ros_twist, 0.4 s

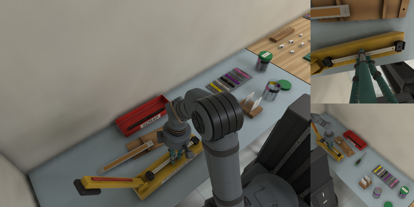R 140 -336 73, 2 0 -100, -85 -52 -2, 23. Base. Camera 452 -4 924, -38 -54 -75, -80 60 -4

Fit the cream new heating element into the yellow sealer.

twist: {linear: {x: 0.000, y: 0.000, z: 0.001}, angular: {x: 0.00, y: 0.01, z: 0.00}}
gripper: {position: 0.036}
cmd_vel: {linear: {x: 0.000, y: 0.000}, angular: {z: 0.000}}
